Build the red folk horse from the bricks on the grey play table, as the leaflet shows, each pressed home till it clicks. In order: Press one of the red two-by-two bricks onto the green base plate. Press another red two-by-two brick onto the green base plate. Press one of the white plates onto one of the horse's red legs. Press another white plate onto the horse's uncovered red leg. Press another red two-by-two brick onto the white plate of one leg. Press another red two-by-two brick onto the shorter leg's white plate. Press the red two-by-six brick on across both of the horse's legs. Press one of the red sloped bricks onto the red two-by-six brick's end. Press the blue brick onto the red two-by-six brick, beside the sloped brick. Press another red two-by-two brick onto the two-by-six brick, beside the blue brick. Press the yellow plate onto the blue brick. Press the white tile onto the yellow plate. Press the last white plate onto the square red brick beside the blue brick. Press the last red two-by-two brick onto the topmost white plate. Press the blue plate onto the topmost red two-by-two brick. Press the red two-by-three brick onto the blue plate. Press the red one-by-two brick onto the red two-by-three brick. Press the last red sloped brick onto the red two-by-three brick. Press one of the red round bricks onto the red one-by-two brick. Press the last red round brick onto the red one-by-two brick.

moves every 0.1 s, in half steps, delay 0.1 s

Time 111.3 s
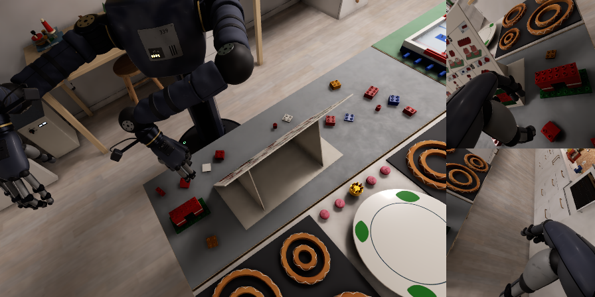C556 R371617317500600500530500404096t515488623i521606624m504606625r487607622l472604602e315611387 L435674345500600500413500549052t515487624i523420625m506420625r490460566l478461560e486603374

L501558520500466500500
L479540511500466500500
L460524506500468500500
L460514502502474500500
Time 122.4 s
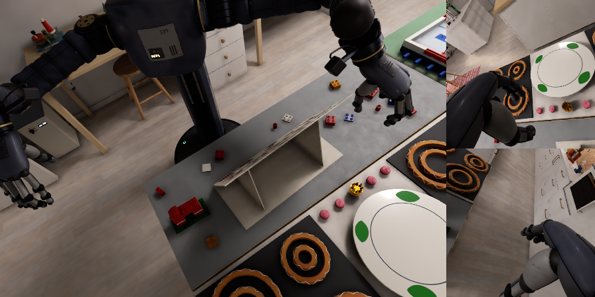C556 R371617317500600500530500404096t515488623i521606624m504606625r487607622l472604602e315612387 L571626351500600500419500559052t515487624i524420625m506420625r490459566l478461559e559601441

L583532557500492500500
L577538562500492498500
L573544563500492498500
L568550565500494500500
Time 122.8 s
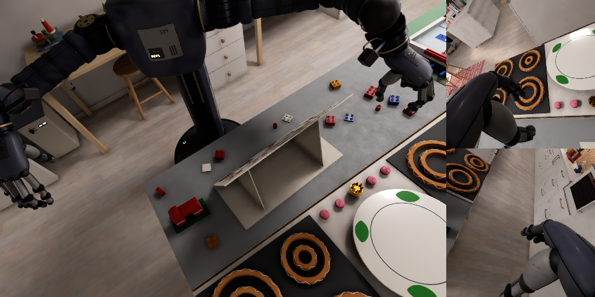C556 R371617317500600500530500404096t515488623i521606624m504606625r487607622l472604602e315612387 L586634363501600500416501554052t515487624i524420625m506420625r490459566l478461559e561607454

L562554566500494500500
L556558569500492500500e494534559
L552560569500492500500e492536558
L548562570500492500500
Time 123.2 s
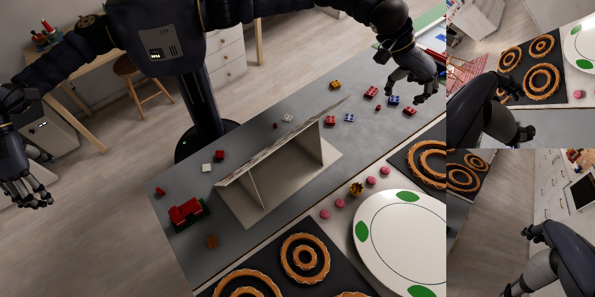C556 R371617317500600500530500404096t515488623i521606624m504606625r487607622l472604602e315612387 L599646378500600500413500550052t515487624i524420625m506420625r490459566l478461559e560614468

L544566569500492500500
L544568571500492500500
L546564570500492500500
L546564570500492500500e484522545
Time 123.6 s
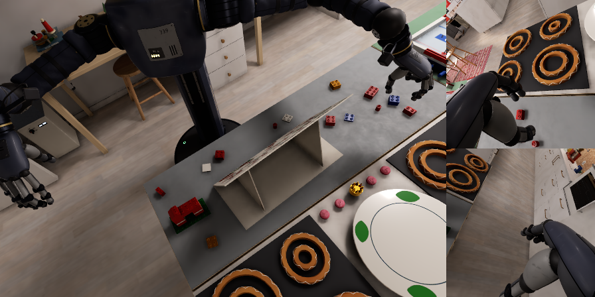C556 R371617317500600500530500404096t515488623i521606624m504606625r487607622l472604602e315611387 L609661393500600500410500544052t515487624i524420625m506420625r490459566l478461559e557619479

L546566570500492500500e483522541
L544568569500494500500e485520534
L544568569500494500500e486514530
L539564561500492500500e489512522
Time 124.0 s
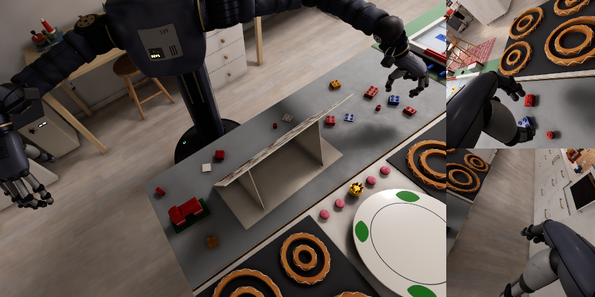C556 R371617317500600500530500404096t515488623i521606624m504606625r487607622l472604602e315612387 L620678410500600500408500539052t515487624i524420625m506420625r490459566l478461559e554623487

L533558552500492500500e492512513
L521546531
L510536517500498498500
L503520506
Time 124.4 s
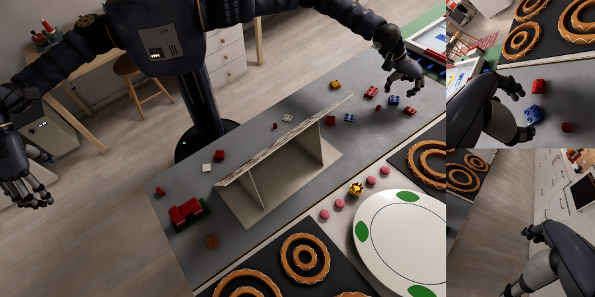C556 R371617317500600500530500404096t515488623i521606624m504606625r487607622l472604602e315611387 L624687416500600500407500536052t515487624i524420625m506420625r490459566l478461559e553625489

hold
hold
hold
L500512500t500496500i500504500m500504500
L500526500500498500500t500495500i500505500m500505500
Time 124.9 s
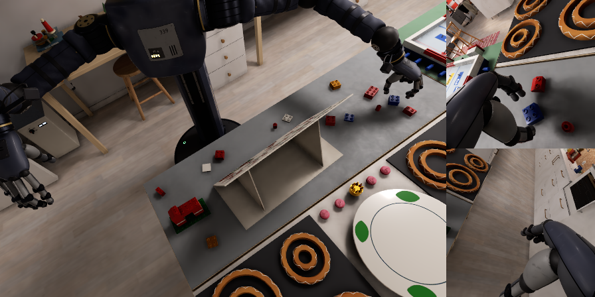C556 R371617317500600500530500404096t515488623i521606624m504606625r487607622l472604602e315611387 L624689416500600500407500536050t515486624i524421625m506420625r490459566l478461559e553625489

L500532500t500495500m500505500
L500530500t500496500i500504500m500505500
L500520500t500496500i500504500m500505500
L500510500t500496500i500504500m500505500
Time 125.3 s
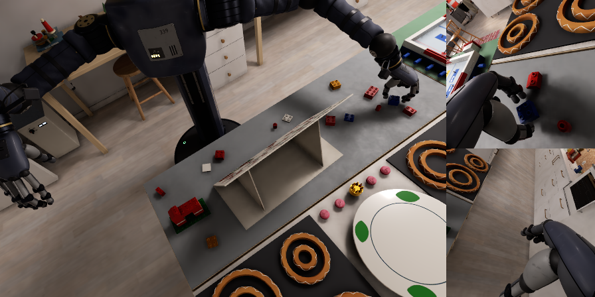C556 R371617317500600500530500404096t515488623i521606624m504606625r487607622l472604602e315611387 L624694416500600500406500535040t515481624i524426625m506426625r490459566l478461559e553625487

L500504500t500496500i500504500m500505500
Lt500496500i500504500m500505500
Lt500496500i500504500m500505500
Lt500499500i500504500m500502500
